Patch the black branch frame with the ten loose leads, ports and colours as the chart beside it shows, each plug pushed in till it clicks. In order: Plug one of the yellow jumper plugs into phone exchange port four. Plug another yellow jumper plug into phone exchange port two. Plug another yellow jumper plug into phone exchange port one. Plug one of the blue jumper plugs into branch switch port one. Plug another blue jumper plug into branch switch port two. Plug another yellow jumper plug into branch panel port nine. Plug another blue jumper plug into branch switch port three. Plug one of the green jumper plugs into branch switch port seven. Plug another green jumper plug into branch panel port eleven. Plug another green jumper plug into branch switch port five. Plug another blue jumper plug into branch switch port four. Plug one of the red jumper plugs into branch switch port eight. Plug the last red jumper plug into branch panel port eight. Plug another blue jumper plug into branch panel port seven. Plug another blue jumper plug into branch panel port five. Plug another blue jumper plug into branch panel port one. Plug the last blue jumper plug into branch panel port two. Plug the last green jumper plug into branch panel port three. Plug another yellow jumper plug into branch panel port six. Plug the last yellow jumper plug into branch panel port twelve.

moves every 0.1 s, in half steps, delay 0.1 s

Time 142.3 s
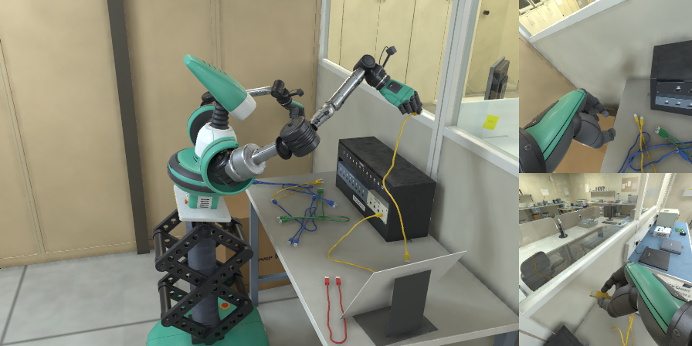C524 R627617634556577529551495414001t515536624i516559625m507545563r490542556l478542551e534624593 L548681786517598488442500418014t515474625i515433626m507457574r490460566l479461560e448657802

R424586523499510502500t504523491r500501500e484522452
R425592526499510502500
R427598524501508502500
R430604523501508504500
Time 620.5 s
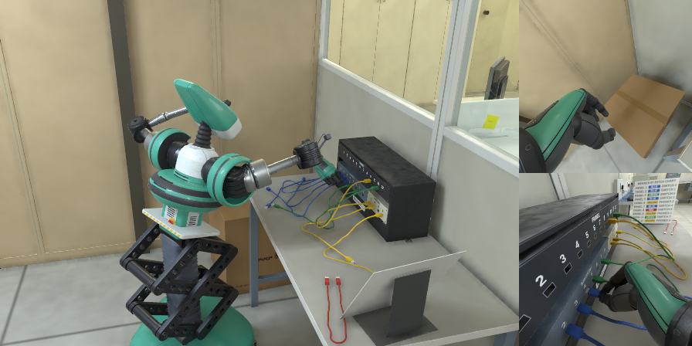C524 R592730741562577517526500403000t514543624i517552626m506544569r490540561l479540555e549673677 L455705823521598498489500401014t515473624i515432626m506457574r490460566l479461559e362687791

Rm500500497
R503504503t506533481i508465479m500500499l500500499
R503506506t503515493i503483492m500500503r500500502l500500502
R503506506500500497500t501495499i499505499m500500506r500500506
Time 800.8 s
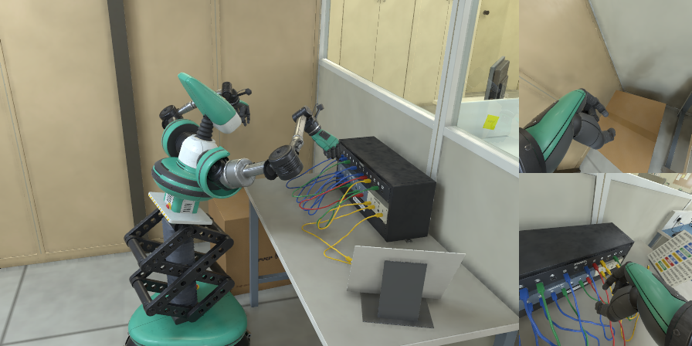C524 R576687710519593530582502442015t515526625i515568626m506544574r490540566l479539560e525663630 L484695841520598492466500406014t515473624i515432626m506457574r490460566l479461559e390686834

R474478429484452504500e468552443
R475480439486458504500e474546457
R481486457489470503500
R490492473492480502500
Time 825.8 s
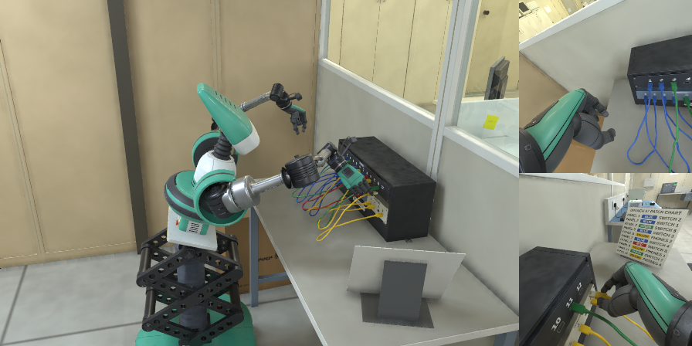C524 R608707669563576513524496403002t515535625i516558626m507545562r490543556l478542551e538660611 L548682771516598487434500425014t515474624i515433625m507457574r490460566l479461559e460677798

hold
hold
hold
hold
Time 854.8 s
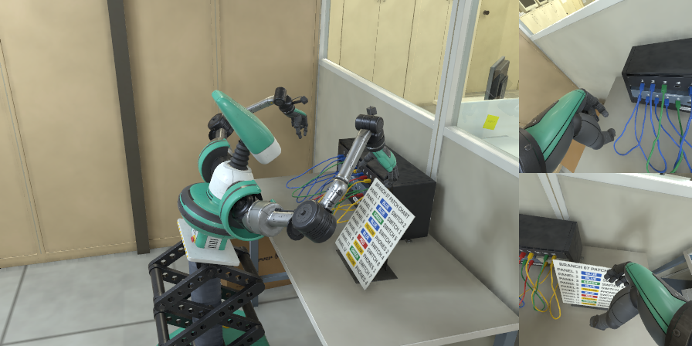C524 R593659607475588540595530495079t515500624i521594625m504594625r487594622l472596607e542667541 L549682758518598489446500416014t515474624i515433625m507457574r490460566l479461559e458677771

R466486494500506494500l500499501
R484494497
Rl501500500
R500498500499500502500l500501500
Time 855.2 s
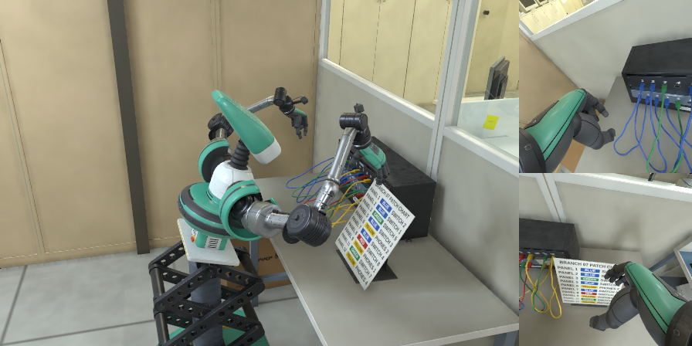C524 R587657606480589541596526491080t515499624i521594625m504594625r487594622l472595607e538668537 L549682758518598489446500416014t515474624i515433625m507457574r490460566l479461559e458677771

hold
hold
hold
hold
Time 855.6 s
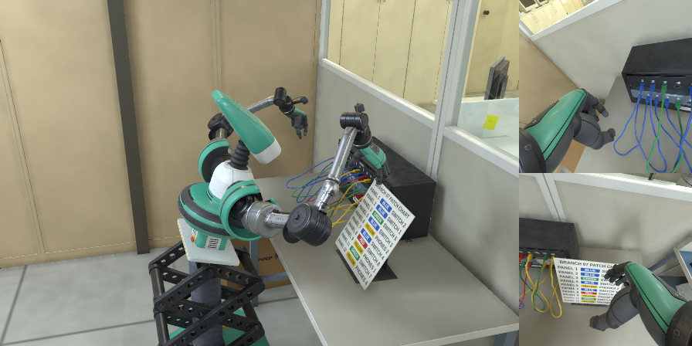C524 R587657606480589541596526491080t515499624i521594625m504594625r487594622l472595607e538668538 L549682758518598489446500416014t515474624i515433625m507457574r490460566l479461559e458677771

hold
hold
hold
hold
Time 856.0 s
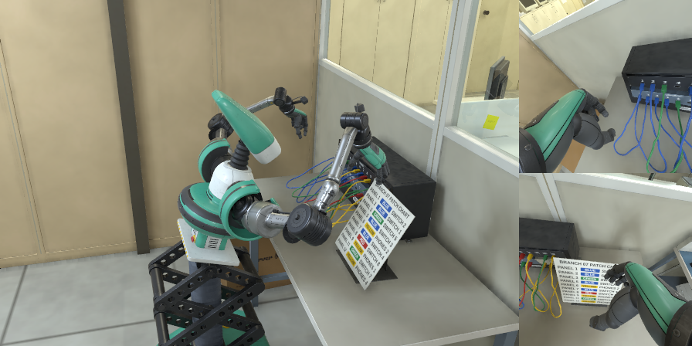C524 R587657606479589541596526491080t515499624i521594625m504594625r487594622l472595607e538668538 L549682758518598489446500416014t515474624i515433625m507457574r490460566l479461559e458677771

hold
hold
hold
hold
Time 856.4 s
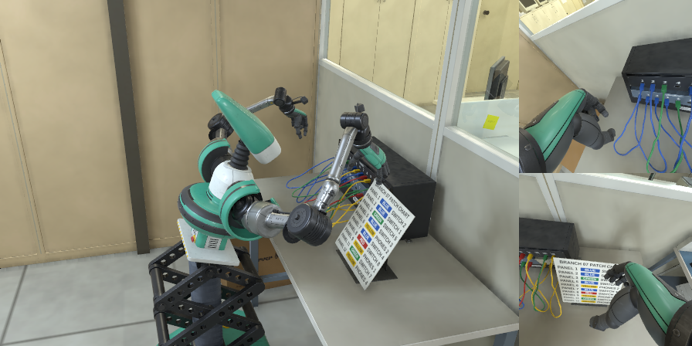C524 R587657606479589541596526491080t515499624i521594625m504594625r487594622l472595607e538668538 L549682758518598489446500416014t515474624i515433625m507457574r490460566l479461559e458677771

done
